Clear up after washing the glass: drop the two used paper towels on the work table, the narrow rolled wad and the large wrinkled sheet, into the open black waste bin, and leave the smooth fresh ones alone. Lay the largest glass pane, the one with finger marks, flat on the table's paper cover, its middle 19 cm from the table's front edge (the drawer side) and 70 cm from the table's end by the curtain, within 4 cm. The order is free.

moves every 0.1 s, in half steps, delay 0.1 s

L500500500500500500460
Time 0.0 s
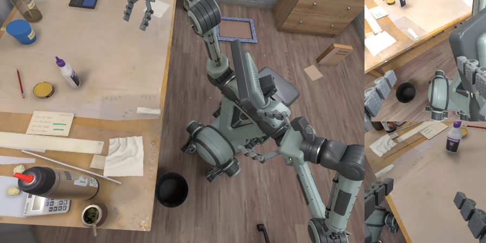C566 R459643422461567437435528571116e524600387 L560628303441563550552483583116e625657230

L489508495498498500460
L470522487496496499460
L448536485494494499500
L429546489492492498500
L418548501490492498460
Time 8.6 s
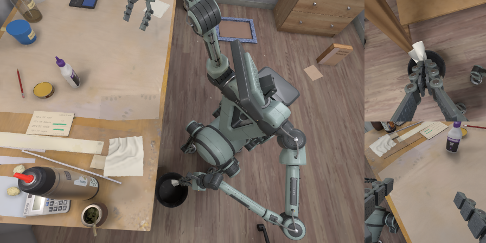C566 R459643423461567437435528571116e524600387 L520772277443582506509499600002e629711232

L485602484498494500500e487544518
L485602484498494501500e485542519
L485602486500494502500
L486604488
L486604488500496500500
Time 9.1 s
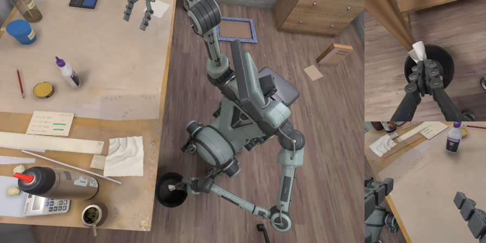C566 R459643423461567437435528571116e524600387 L517798274443582503505500600002e626721237

L486602490500496500500e476546529
L487604493500496500500e474544533
L489604493500496500500e473546537
L489602493e472548540
L491600494e471546544
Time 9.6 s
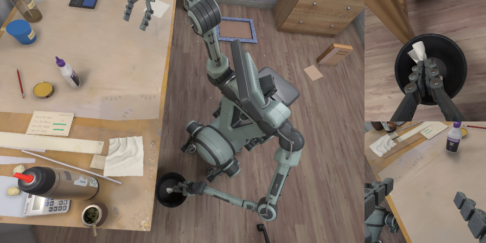C566 R459644423461567437435528571116e524601387 L514831271443582502503500600002e618736248

L493594496e469540544
L495582497e469536542
L497566497498496500500e475530537
L499550498
L498526500
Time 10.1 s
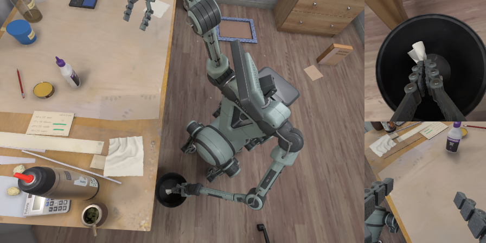C566 R459643422461567437435528571116e524600387 L513850271443582501502500600002e612744257

L498506500500500500500
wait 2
L500500500500500500540
L500500500500500500540
L500500500500500500540
L498500500500500500540
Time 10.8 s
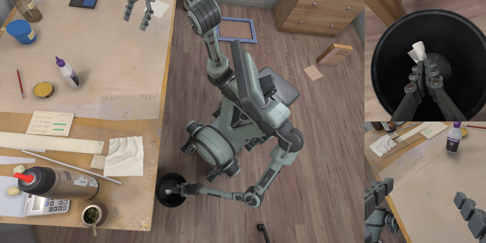C566 R459643422461567437435528571116e524600387 L513853271443582501502500600002e610745259

L498500500500500500540
L500500500500500500540
L502500500500500500540
L500500500500500500528
hold
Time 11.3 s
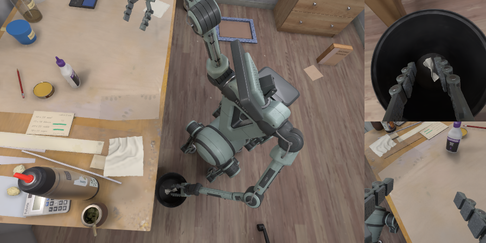C566 R459643423461567437435528571116e524600387 L513853271443582501502500600055e610745259

hold
hold
hold
hold
hold
L500472500500498500503
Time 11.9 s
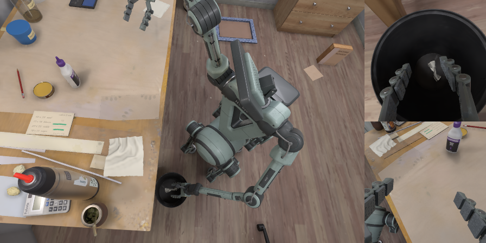C566 R459643423461567437435528571116e524600387 L513853271443582501502500600061e610745259

L500442500
L500416498
L500400500e528454451
L502392500e524450450
L501394502502498499500e521452456
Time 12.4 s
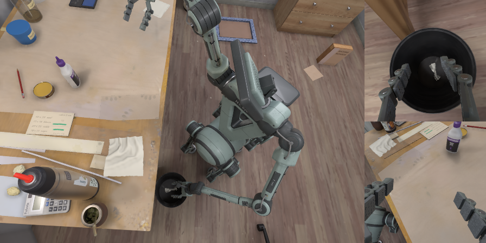C566 R459643422461567437435528571116e524600387 L513832271443582500501501600064e617739251

L503394503
L503392503500498498500
L503392503
L503392505500498498500e510452469
L504392507e505452472
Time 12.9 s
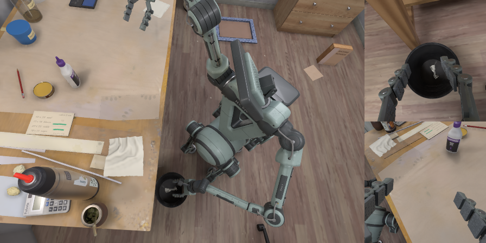C566 R459643422461567437435528571116e524600387 L514802271444583499499500600064e622727241

L504392507500498500500e504454476
L504394507e503456478
L504394509502498499500e499454479
L503392511502498499500
L506392510500498498500
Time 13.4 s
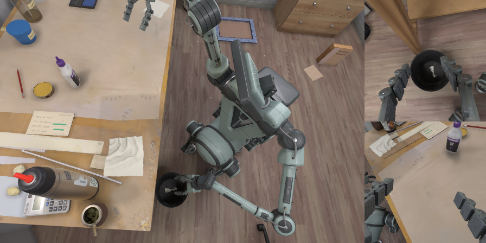C566 R459643422461567437435528571116e524600387 L516770274444583498497500600064e623712233

L505392512500496500500
L503392513
L503394515e481448487
L502394517500498498500
L502392517
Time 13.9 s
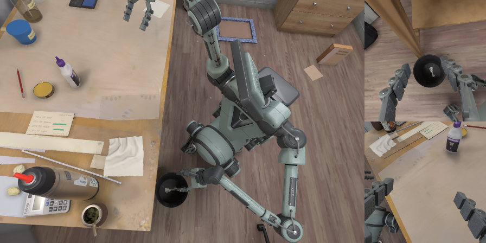C566 R459644422461567437435528571116e524600387 L517743277444583497495500600064e621702230

L500392516500498500500
L498392518
L495394519
L493394521500498500500e463438501
L490394522501498502500e460438505
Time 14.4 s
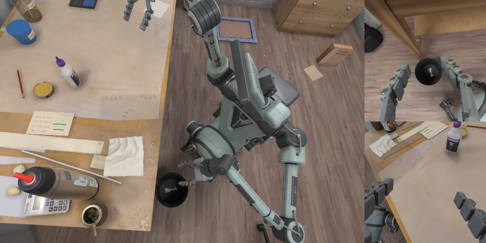C566 R459644422461567437435528571116e524601387 L517710283445583496493500600064e610684229

L487394521e460440511
L484396523500500502500e457434516
L477400525500498502500
L467400525
L457406525500498502500
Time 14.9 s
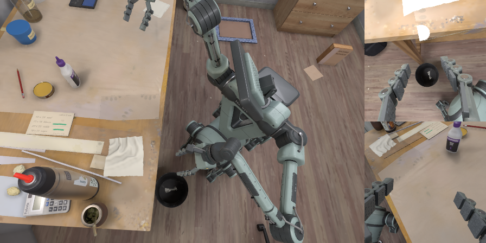C566 R459644422461567437435528571116e524601387 L512684289443582495491500600064e600671233

L446412526
L432424527499500504500
L418440525499500506500
L405462520
L401480517499498504500
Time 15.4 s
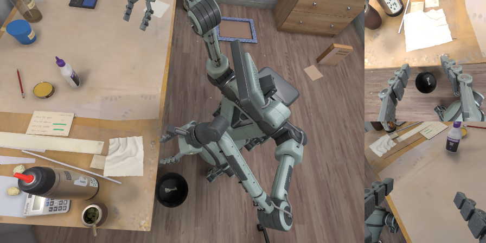C566 R459643423461567437435528571116e524600387 L491663296442581494491500600064e580654248

L417494511
L441500504
L469502501
L490502500501500504500
hold
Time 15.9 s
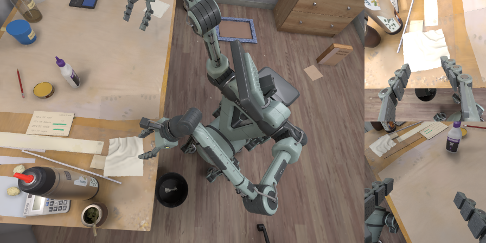C566 R459644423461567437435528571116e524601387 L478662299441581494490500599064e573653255

hold
L483522496
L463544493
L450560492
L447564491
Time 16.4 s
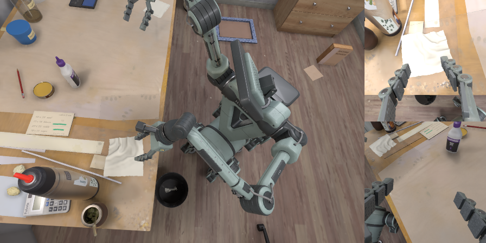C566 R459643422461567437435528571116e524601387 L473668297441580494490500599064e571655255

L450562494
L454556493
L466546496
L478534497
L484528498
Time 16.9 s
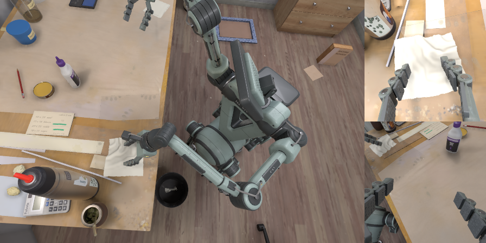C566 R459643423461567437435528571116e524601387 L461683296441580494490500599064e566663258

L488526499
L492516500
L498506500
hold
L500504500500500500490
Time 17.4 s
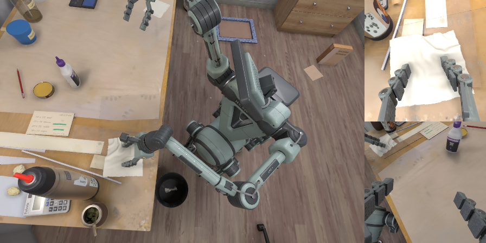C566 R459643423461567437435528571116e524600387 L459687296440580494490500599064e565666259

L500504500500500500490
L500502500500500498490
hold
L500504500502500499490
L500504500502500500490
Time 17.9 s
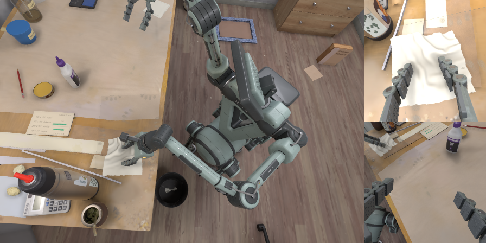C566 R459643423461567437435528571116e524601387 L459687296441580494490501599055e565666259

L500504500500500500490
L500504500500500498490
L500504500502500499490
L500506500502500500490
L500506500500500500490
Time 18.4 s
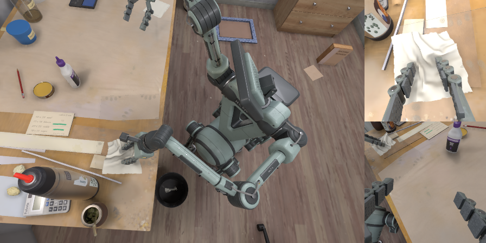C566 R459643423461567437435528571116e524601387 L459687296440580494490500599041e565666259

L500506500500500498490
L498506500502500499490
L500506500502500499490
L500506500500500498490
L500504502500500498490
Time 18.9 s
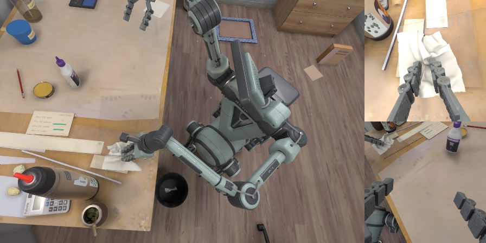C566 R459643423461567437435528571116e524601387 L459687295440580494490500599016e565666259

L500504502500500500493
hold
L500502498502500499495
hold
L500502500500500500500
